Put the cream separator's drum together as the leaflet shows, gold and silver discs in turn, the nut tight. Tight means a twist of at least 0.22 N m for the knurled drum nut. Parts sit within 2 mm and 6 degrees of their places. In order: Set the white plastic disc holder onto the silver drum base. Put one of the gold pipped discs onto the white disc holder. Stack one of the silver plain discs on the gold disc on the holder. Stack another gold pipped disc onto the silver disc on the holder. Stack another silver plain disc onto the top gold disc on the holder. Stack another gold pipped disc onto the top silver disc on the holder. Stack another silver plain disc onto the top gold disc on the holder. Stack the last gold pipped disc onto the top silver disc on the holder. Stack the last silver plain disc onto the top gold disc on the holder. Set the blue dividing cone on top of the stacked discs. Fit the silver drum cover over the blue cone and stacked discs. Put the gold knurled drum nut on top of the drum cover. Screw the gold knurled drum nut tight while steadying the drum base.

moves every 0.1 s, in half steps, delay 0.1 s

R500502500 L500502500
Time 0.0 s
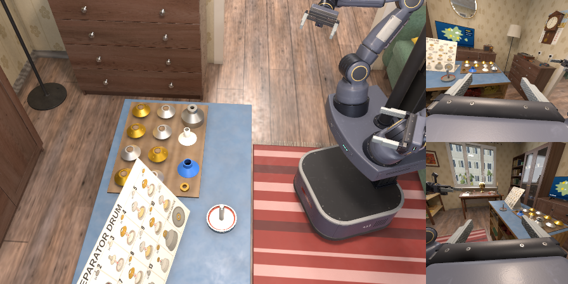C551 R601731569462507408408488537110e700724610 L628730450409507542541492591110e729719487

R500498500 L500498500
R500488500e500484500 L500488500e500484500
R500472500e500468500 L500474500e500468500
R498460499e500456500 L498460499e500456500
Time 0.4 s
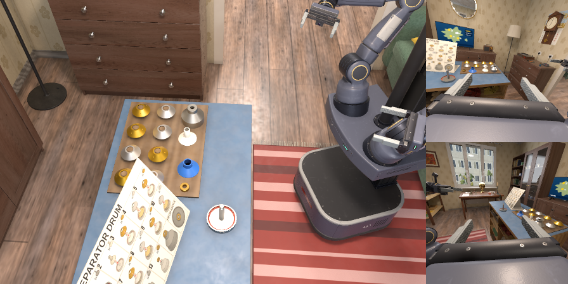C551 R601728569462507408408488537110e701721610 L629727450409507542541492591110e729716487

R498450499e500456500 L498450499e499456502
R500448500e501456498 L500448500e499456502
R499454502e501456498 L500454500e501456503
R500460500e500456500 L500458500e502458501
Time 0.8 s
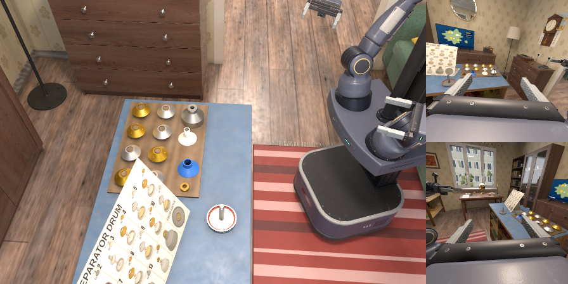C551 R601717569462507408408488537110e701712610 L629716450409507542541492591110e729707488

R498460499e500456500 L498460499e500456500
R500460500e500456500 L500460500e500456500
R500460500e500456500 L500460500e500456500
R500458500e500456500 L500458500e500456500
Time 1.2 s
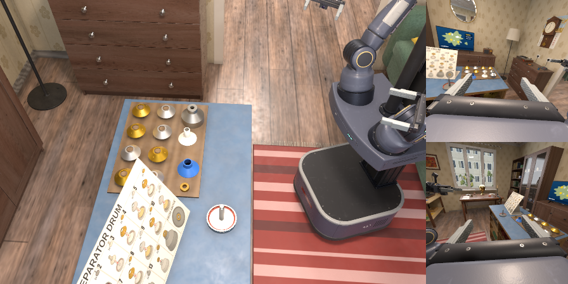C551 R601707569462507408408488537110e701702610 L629706450409507542541492591110e729698487

R498462499e500456500 L498460499e500456500
R497472501e498456499 L498472499e500456500
R499486502e500470500 L500486500e500470500
R500498500
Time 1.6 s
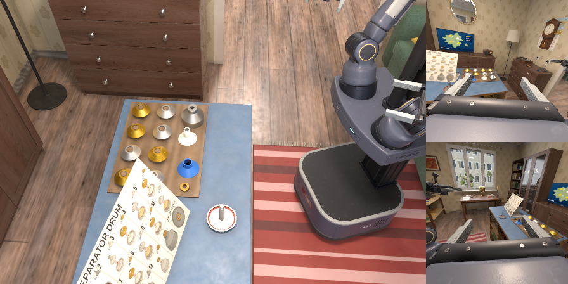C551 R601702569462507408408488537110e700694610 L629701450409507542541492591110e729689487

hold
hold
hold
hold
B503502501
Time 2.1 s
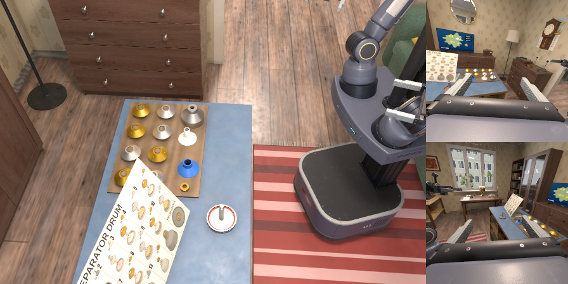C551 R601702569462507408408488537110e701694610 L629701450409507542541492591110e729690487

B509507503
B517513505
B525520507
B531526509
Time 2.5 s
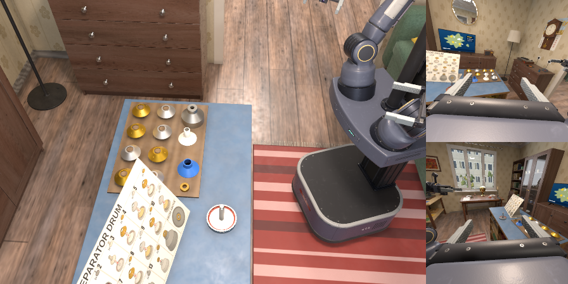C551 R596702562463507407408488536110e695694604 L625700443409507540540492591110e724690481

B538532512
B545537514
B549540515
B552543516
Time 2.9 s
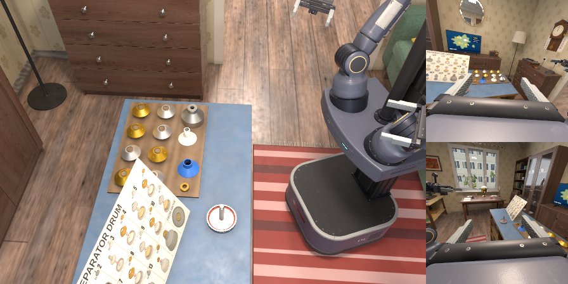C551 R582702539466507406406488533110e679694585 L615700422407507537536492593110e713690464

B554544517
B556546517
B554544516
B553543516
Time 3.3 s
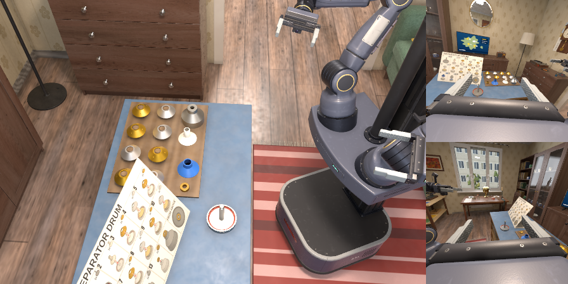C551 R565702510471507405405488528110e660694561 L604701395406507533532492594110e700690442

B550541516
B546538514
B542534513
B535528511
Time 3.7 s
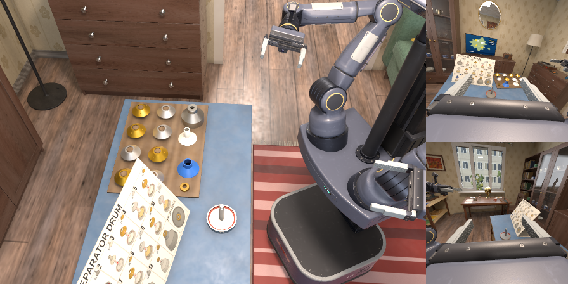C551 R552702484475507403404488524110e645694540 L596701371404507529528491596110e690690422

B529523509
B520516506
B512510504
hold
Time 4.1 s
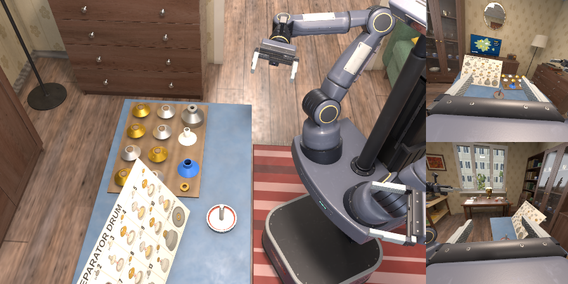C551 R546702472477507403403488522110e638694529 L592701359404507527526491596110e685690412

hold
hold
hold
hold
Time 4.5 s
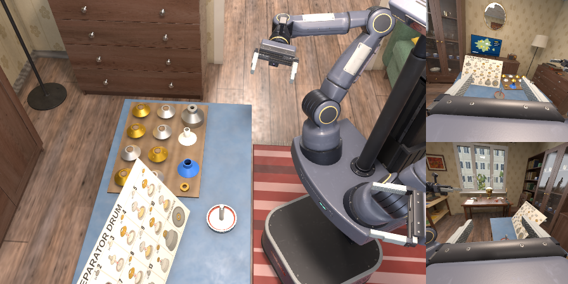C551 R546702472477507403403488522110e637694529 L592700360404507527526492596110e685690412

hold
R492506499501502498500
R479516497503506493500
R461530493506512487500
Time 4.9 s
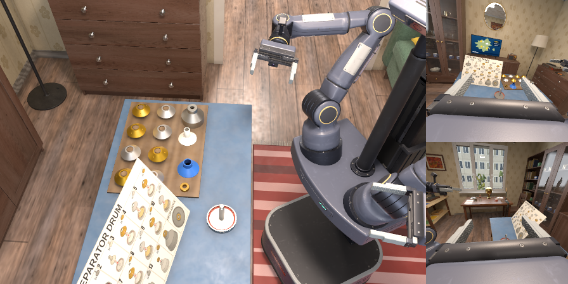C551 R544703472475508403403490524110e637693528 L592700360404507527526492596110e685690412

R444542492509518480500e476484496
R429556492512524474500e467482496
R419570494514530473500e460478491
R409584498516536470500e451474487
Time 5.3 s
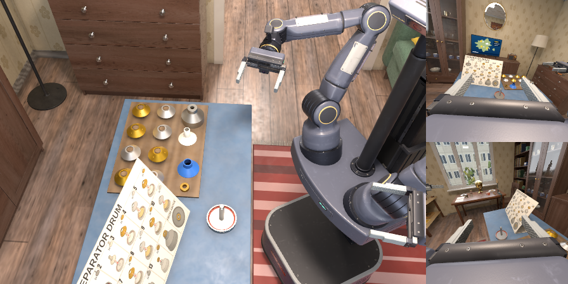C551 R531714470463521410408503539110e629689527 L592701360404507527526492596110e685690412

R403598507517540466500e442472487
R401608515519544467500e434474486
R404616523520548470500e430476484
R410620530521550472500e425480486
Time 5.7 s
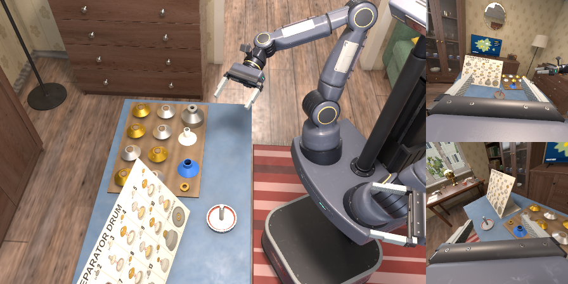C551 R511735473445543428426516566110e615683524 L592701359404507527526492596110e685690412

R418618535522548475500
R426614541520548480500
R434610545520548485500
R446600546518546490500
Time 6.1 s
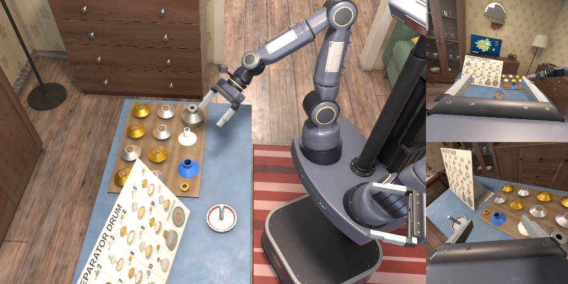C551 R495758480433561457455514588110e597681522 L592701359404507527526492596110e685690412

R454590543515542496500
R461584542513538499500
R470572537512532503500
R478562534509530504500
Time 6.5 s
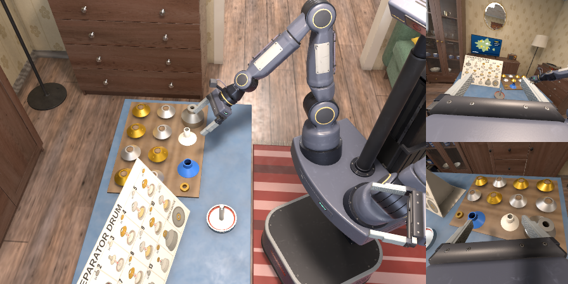C551 R485775489425564484483504598110e581683521 L592701359404507527526492596110e685690412

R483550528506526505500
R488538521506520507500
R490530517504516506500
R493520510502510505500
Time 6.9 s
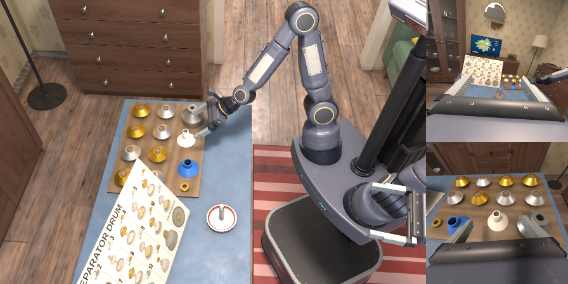C551 R483782493422562496496501600110e571686520 L592701359404507527526492596110e685690412

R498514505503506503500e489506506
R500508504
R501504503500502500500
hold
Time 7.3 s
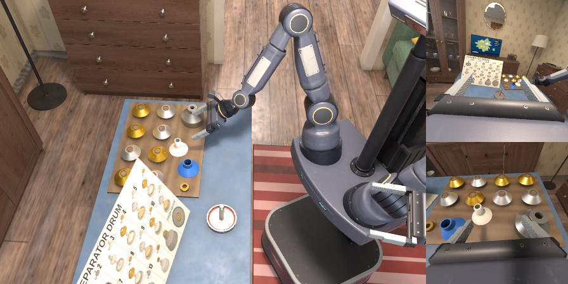C551 R482783493421561499499500600110e568687521 L592701359404507527526492596110e685690412

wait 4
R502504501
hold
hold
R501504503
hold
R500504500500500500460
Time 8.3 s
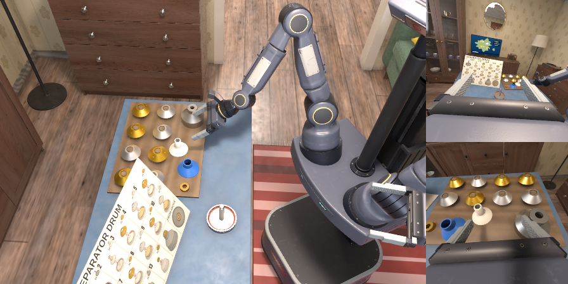C551 R482783494421561499499500600110e568687521 L592701359404507527526492596110e685690412

R495502491500498500460
R487502481500496500460
R476504465499492502500
R467504452501488503460
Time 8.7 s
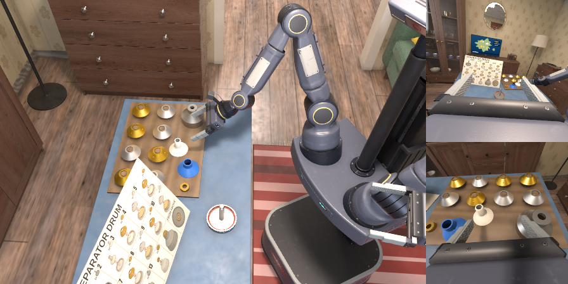C551 R480783491421561498497500600094e565688520 L592701359404507527526492596110e685690412

R469504453501488503465
R476502461499490502500
R486502474499494502500
R492502483
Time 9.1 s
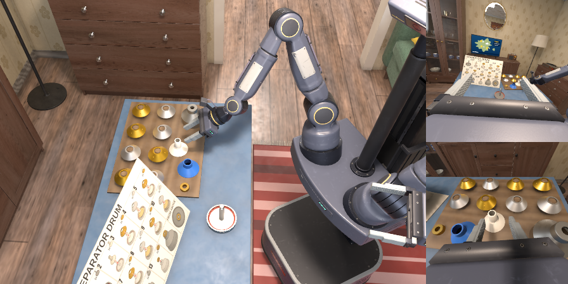C551 R474784481420560491489500599052e559690519 L592701359404507527526492596110e685690412

R497502492500498500500
hold
hold
R494508499
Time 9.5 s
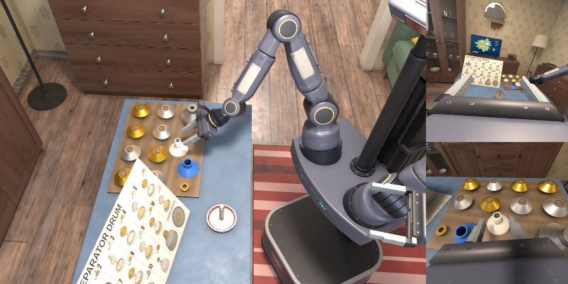C551 R473784480420560491488500599052e559691518 L592701359404507527526492596110e685690412

R486516498
R476526496
R470530493499500502500
R472530494
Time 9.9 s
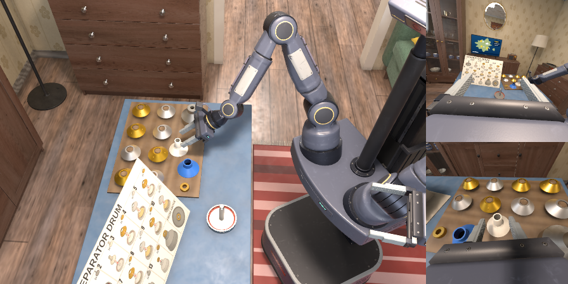C551 R470787479420560491488500599052e553694518 L592701359404507527526492596110e685690412

R477524496
R486520498
R489514500
R496508500
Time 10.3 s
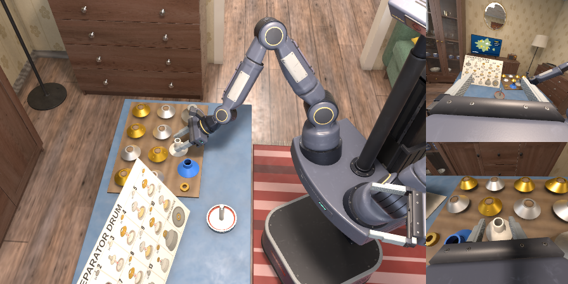C551 R465792478420559490488500599052e548698518 L592701359404507527526492596110e685690412

hold
R502502501
R502502501500500500461
hold
R500502500
hold
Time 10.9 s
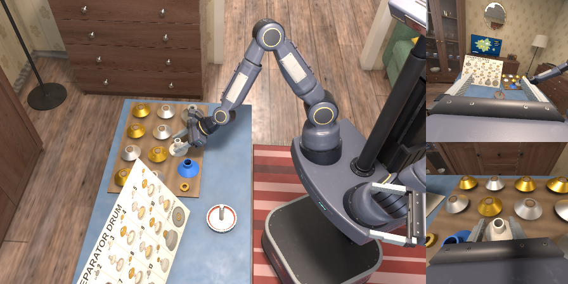C551 R464792478420559490488500599052e547698518 L592701359404507527526492596110e685690412

hold
hold
hold
hold
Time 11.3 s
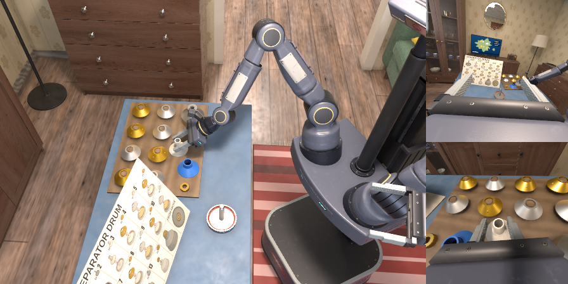C551 R464792478420559490488500599029e547698518 L592701359404507527526492596110e685690412

hold
hold
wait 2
R502490501
R502474501
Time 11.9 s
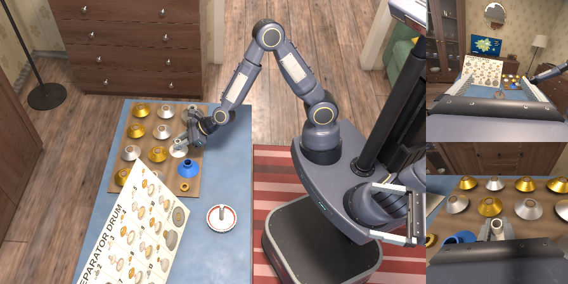C551 R464792478420560491488500599024e548698517 L592701359404507527526492596110e685690412

R506446496500498500500
R511424490500496500500
R526416472500490500500
R541420453500482500500
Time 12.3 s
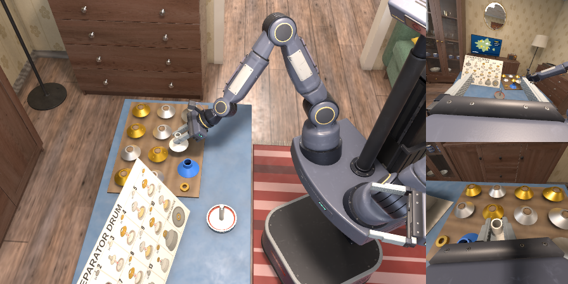C551 R468775474421560486483500599024e559690516 L592701359404507527526492596110e685690412

R557440431500474500500
R567466419500468500500
R572490414500466500500
R574500413500466500500
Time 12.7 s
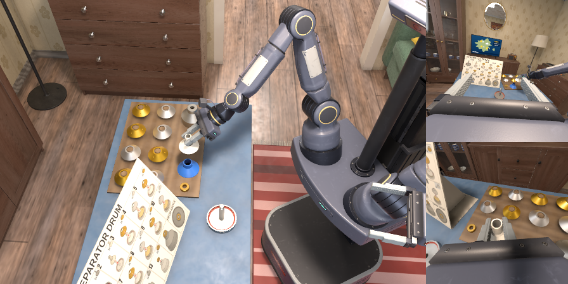C551 R482768457426560469462500592024e569685515 L592701359404507527526492596110e685690412

R578504410500464500500
R576504414500464500500
R575506417498466499500
R572506418498468499500
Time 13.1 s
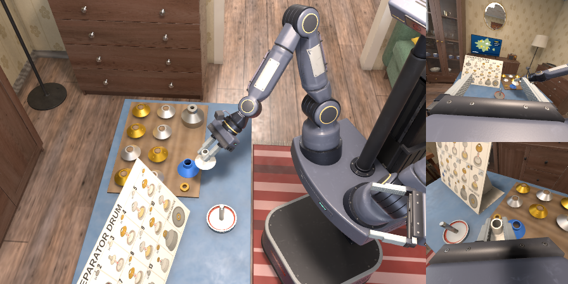C551 R496768441434560454443500582024e571684515 L592701359404507527526492596110e685690412

R558506434500474500500
R544504452500480500500
R528504471500488500500
R516504483500492500500
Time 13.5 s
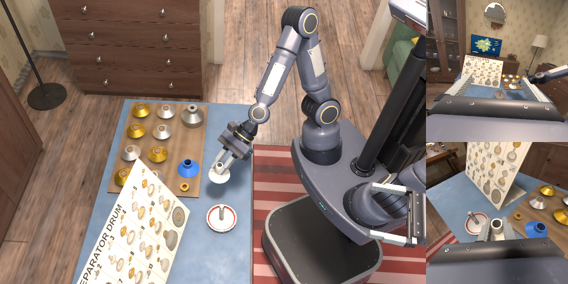C551 R505768430442560445431500573024e570684514 L592701359404507527526492596110e685690412

R507504494
hold
hold
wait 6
R501508503
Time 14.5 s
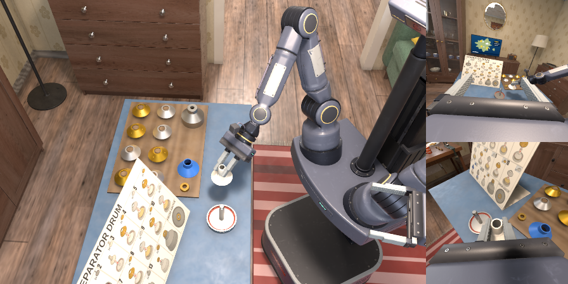C551 R506768429443560444430500571024e570684514 L592701359404507527526492596110e685690412

hold
hold
hold
R500504489497500501500
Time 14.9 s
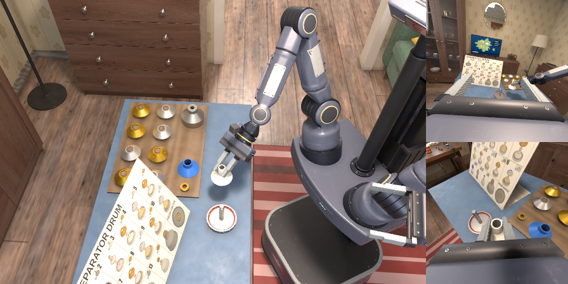C551 R506769429443560444430500571024e569684514 L592701359404507527526492596110e685690412

R501502474
R500502447497500503500
R500500423496500505500
R499500410496500505500
